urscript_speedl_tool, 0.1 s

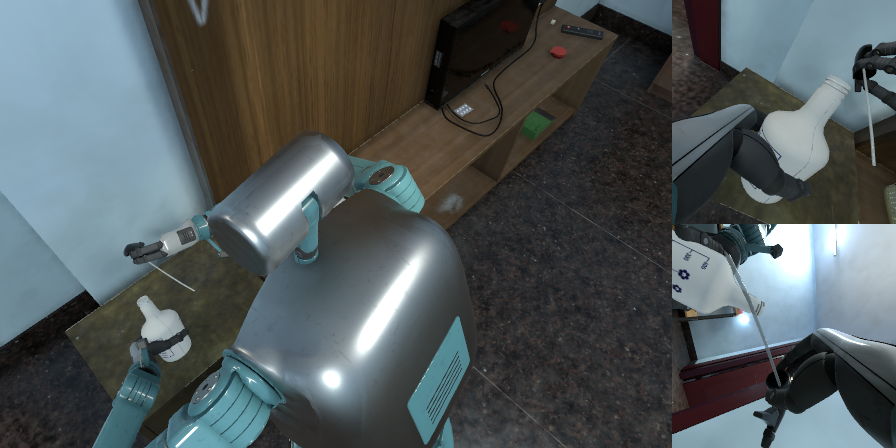R -448 1007 609, -91 39 -14, -20 -70 -68, 27, tips 15 25 124, 21 67 125, 4 67 125. L -379 1102 458, 46 46 76, 86 -46 -24, 67, tips 15 -5 125, 21 -87 126, 4 -87 125. Base. Camera 1225, 1 82 58, 100 -1 0

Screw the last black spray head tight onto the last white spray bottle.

speedl(in_tool([-0.069, 0.111, -0.065, -0.66, -0.34, 0.05]), a=5) # right
rq_move(224) # right
set_thumb([0.000, 0.000, 0.000]) # right
set_index([0.000, 0.000, 0.000]) # right
set_middle([0.000, 0.000, 0.000]) # right
speedl(in_tool([-0.003, 0.051, 0.009, -0.16, -0.12, -0.13]), a=5) # left
rq_move(116) # left
set_thumb([0.000, 0.000, 0.000]) # left
set_index([0.000, 0.000, 0.000]) # left
set_middle([0.000, 0.000, 0.000]) # left
set_base([0.000, 0.000, 0.00])
